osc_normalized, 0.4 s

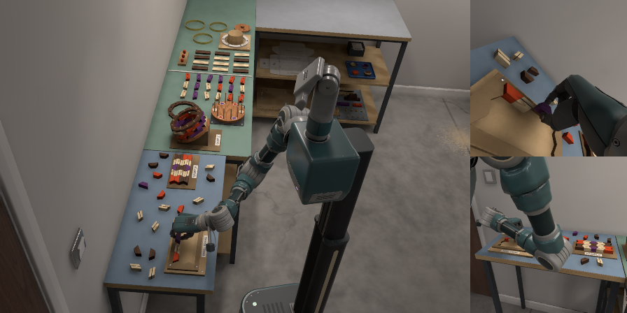R 488 -53 59, 22 -31 -92, 93 -20 29, 7, tips 15 30 124, 16 60 125, 6 45 63, -10 42 57, -22 41 51. Base. Camera 570 1023 1433, -18 -72 -67, -98 20 5

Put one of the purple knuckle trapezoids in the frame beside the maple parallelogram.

[-0.012, 0.003, -0.002, 0.004, -0.002, -0.010, 1.00, 0.007, 0.002, -0.001, 0.000, 0.000, 0.000, 0.000, 0.000, 0.000, -0.006, 0.007, -0.005, 0.000, 0.000, 0.000, 0.000, 0.000, 0.000]
